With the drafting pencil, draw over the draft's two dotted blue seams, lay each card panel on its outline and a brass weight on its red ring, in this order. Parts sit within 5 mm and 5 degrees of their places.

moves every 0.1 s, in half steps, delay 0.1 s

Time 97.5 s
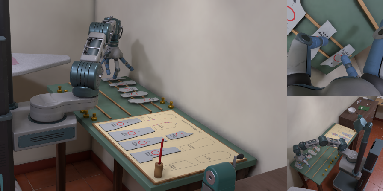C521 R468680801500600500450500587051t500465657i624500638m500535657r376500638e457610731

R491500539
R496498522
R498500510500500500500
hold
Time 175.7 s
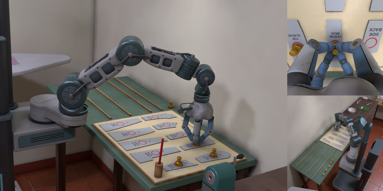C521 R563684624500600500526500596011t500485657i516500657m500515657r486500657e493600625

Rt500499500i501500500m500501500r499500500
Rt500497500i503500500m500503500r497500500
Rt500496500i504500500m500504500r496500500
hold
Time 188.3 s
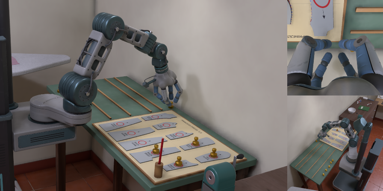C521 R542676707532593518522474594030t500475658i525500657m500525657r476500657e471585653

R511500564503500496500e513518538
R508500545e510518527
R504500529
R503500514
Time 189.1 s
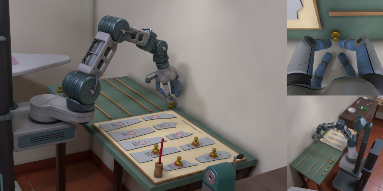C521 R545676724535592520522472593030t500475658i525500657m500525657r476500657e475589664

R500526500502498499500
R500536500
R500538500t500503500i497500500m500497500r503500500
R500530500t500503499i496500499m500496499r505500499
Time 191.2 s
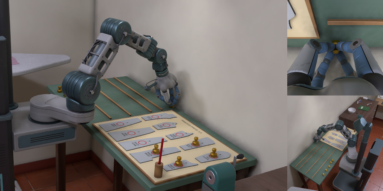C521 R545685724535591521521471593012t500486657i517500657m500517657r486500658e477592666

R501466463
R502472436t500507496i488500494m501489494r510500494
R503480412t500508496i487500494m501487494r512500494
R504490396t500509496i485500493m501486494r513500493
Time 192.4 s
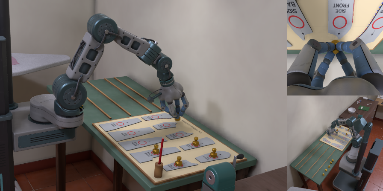C521 R547678667535591521521471593011t500486657i516500658m500516657r486500657e466582632

R504502405
R505508423
R502514440
R500520462i486500492m501487493
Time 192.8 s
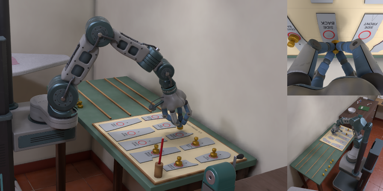C521 R548679648535591521521471593011t500486657i516500658m500516657r486500657e464583623

R499524485m501487493
R501518497499502498500m501487493
R500508500m501487493
Rt500508496m501487494
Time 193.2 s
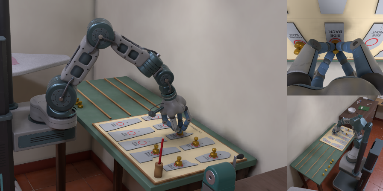C521 R548683644536591520521471593011t500486657i516500657m500516657r486500657e465584621

Rm501487493
Rm502487493
Rt500504498i493500497m501493497r506500497
Rt500501500i500500501m500500501r499500500
Rt500498500i502500500m500502500r498500500
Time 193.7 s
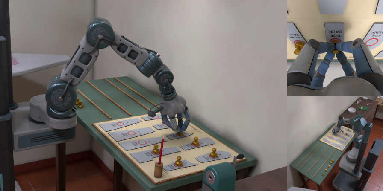C521 R548683644536591520521471593012t500486657i516500657m500516657r486500657e465584621

Rt500496500i504500500m500504500r496500500
Rm500503499
hold
Rt500498500i500500499m500500499r498500500
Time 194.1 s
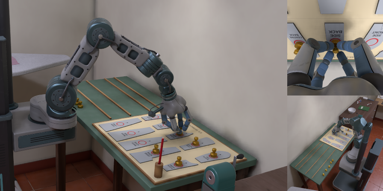C521 R548683644536591520521471593019t500482657i520500658m500520657r482500658e465584621

Rm500499500
R500492500t500494500i504500500m500504500r494500500
R500478500r495500500
R494472506
R483474511
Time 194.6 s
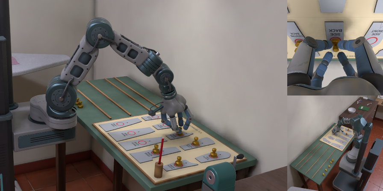C521 R548680644536591520521471593028t500476657i523500657m500523657r477500658e463583621

R464482521499500503500
R440492536
R421498548498500505500
R412500551496500509500
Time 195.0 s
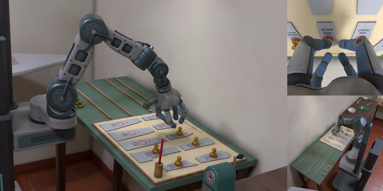C521 R540677649535592520521472593030t500475657i524500658m500524657r476500658e457580622

R409500555494498510500
R409500555492498511500
R409500555493500513500
R409500555495500512500
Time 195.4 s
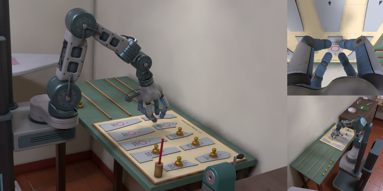C521 R518677662528595516523478595030t500475657i524500658m500524657r476500658e445576624

R409500555495500512500
R409500555493500513500
R410500557493500513500
R410500557495500512500
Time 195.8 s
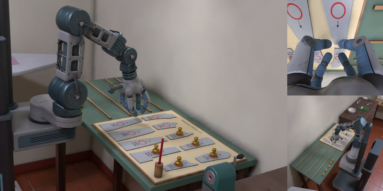C521 R501677672521597512525483595030t500475657i524500658m500524657r476500658e441575624

R409500555495498512500e499500512
R409500555495498512500e501500520
R407500556495500512500
R410500557495500512500
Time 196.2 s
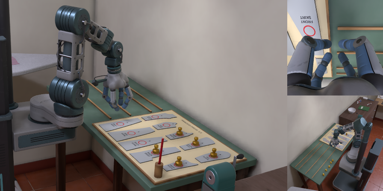C521 R478677685513599507526490596030t500475657i524500658m500524657r476500658e441575627

R409500555493500513500
R409500555493500513500
R412500556495498512500e525502548
R414500555497498511500e526500550
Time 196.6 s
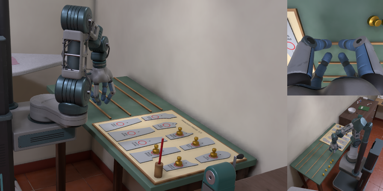C521 R461677696506600503527496596030t500475657i524500658m500525657r476500658e444575633

R421500548497500508500e519500549
R433500540498500505500e513502545
R450500529e508502537
R466500520499500503500e504500525
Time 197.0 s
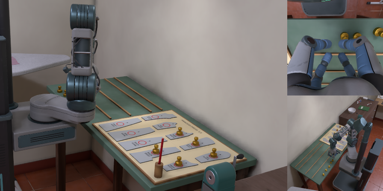C521 R444677706501600500526499596030t500475657i524500658m500525657r476500658e448576643

R479500511e503500514
hold
hold
hold
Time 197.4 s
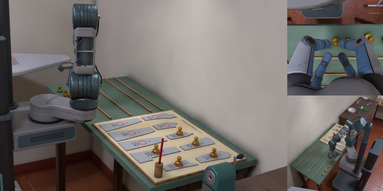C521 R438677709500600500526500596030t500475657i524500658m500525657r476500658e449576647

hold
R501512502
R500526504
R499536503
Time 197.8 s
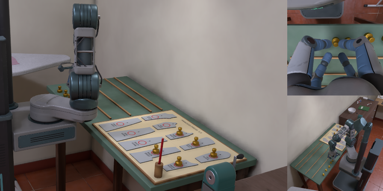C521 R439679709500600500526500596030t500475657i524500658m500525657r476500658e449576649

R498536501t500503500i497500500m500497500r503500500
R500528500t500503499i495500498m500496499r505500498
R500520500t500503500i497500500m500497500r503500500
R500510500t500502499i495500498m500497499r504500498
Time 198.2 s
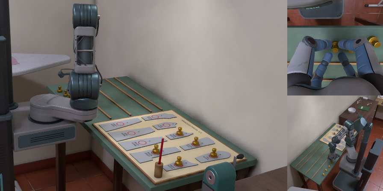C521 R438685709500600500526500596026t500477657i522500657m500523657r478500657e448577653

Rt500499501i501500501m500501501r499500501
R500500500t500503499i496500498m500496498r504500498
Rt500503501i497500501m500497501r502500501
Rt500504501r503500501
Rt500503500i498500501m500498501r502500501
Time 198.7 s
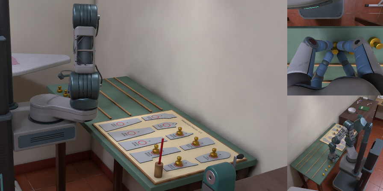C521 R438687709500600500526500596019t500481657i518500657m500519657r482500656e448577653

Rt500505500i496500501m500496501r504500501
Rt500506500i495500500m500495500r505500500
Rt500500499i499500500m500495500r502500500
Rt500502498i496500498m500497498r503500498
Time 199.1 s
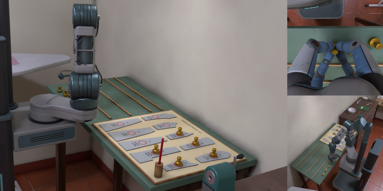C521 R438686709500600500526500596013t500484659i516500658m500516658r484500658e448577653

Rt500506496i491500495m500492495r509500495
Rt500510496i486500493m500488493r513500493
Rt500510496i485500492m500486493r514500493
R500492500m500487493r514500493
R502478499
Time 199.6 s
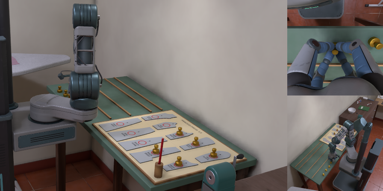C521 R438687709500600500526500596011t500485657i515500658m500515657r485500657e448577653

R511466492
R526462477
R547470460
R567480442
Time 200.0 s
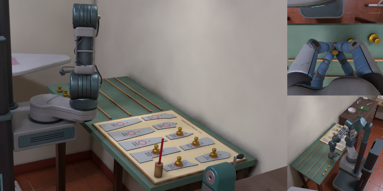C521 R441680707500600500526500596011t500485657i515500657m500515657r485500657e449576647

R577488432
R581494430
R583498429
R582500428
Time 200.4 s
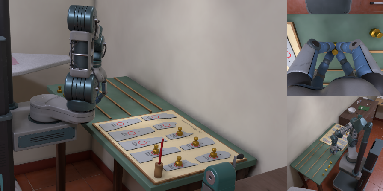C521 R457677693500600500526500596011t500485657i515500657m500515657r485500657e447575632

R578500425
R577500423
R573500421
R572500417
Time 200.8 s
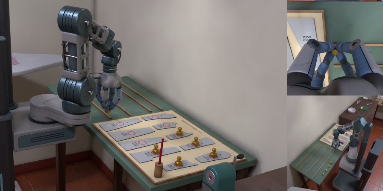C521 R474677677499600500526500597011t500485657i515500657m500515657r485500657e442575624

R569500416
R565500414
R562500411
R559498410
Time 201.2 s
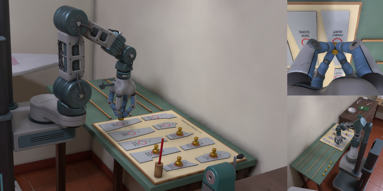C521 R489677659499600500526500597011t500485657i515500657m500515657r485500657e439575622

R558500408e514504488
R555500408499500498500e521506484
R550502410
R548506420
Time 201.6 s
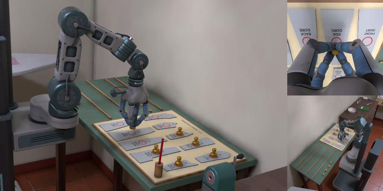C521 R501677639499600500526500597011t500485657i515500657m500515657r485500657e442576620

R540512434
R528516451
R516522471
R508524489
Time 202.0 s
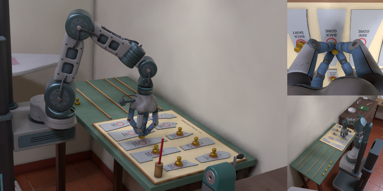C521 R509680624500600501526500597011t500485657i515500657m500515657r485500657e448577618

R502518499
hold
hold
R500500500
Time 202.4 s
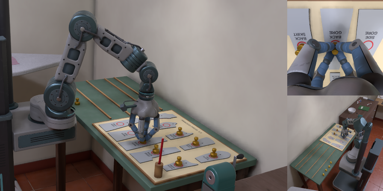C521 R510684622500600500526500597011t500485657i515500657m500515657r485500657e451578618

hold
Rt500504498i493500497m500494497r507500497
Rt500499500i501500500m500499500r501500500
Rt500498500i502500500m500502500r498500500
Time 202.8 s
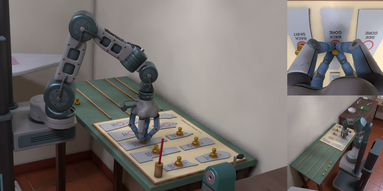C521 R510684622500600500526500597011t500485657i515500657m500515657r485500657e451578618

Rt500496500i504500500m500504500r496500500
hold
hold
Ri502500500
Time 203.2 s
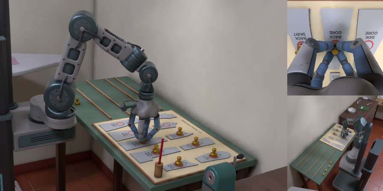C521 R510684622500600500526500596020t500480657i519500658m500519657r481500658e451578618

Rt500499500m500501500r499500500
R500492500t500495500i505500500m500505500r495500500
R500478500
R498470505
R493470513
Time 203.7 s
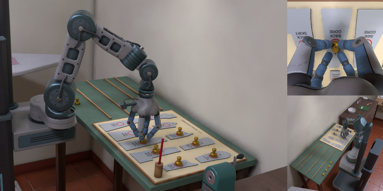C521 R510681622500600500526500596028t500476657i523500658m500523657r477500658e450578618

R483478532m500501500
R468490555
R456498575
R451500587
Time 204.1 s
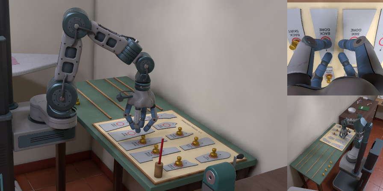C521 R505677631500600500526500596030t500476657i524500658m500524657r476500658e444576619

R450500590
R448500591
R447500592
R444500591
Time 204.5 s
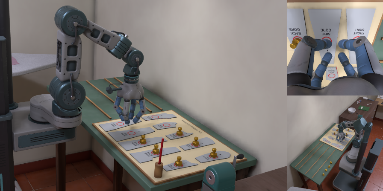C521 R493677653501600500526500596030t500476657i524500658m500524657r476500658e439575622

R443500589
R439500586
R437500586
R435500582
